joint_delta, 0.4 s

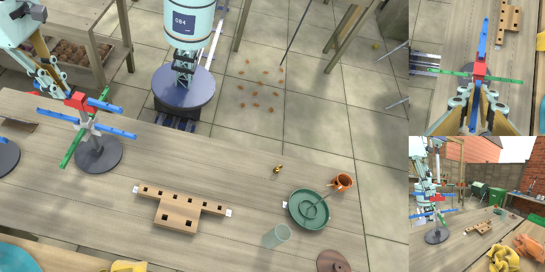R joints 12 48 61 12 72 -106, 986 -140 1141, 2 20 -98, 100 -1 2, 11. Torso joints 159. Base. Camera 1386 271 1679, -56 -1 -83, -20 97 12

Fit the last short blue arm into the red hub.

R500499501499499500520 B500500500
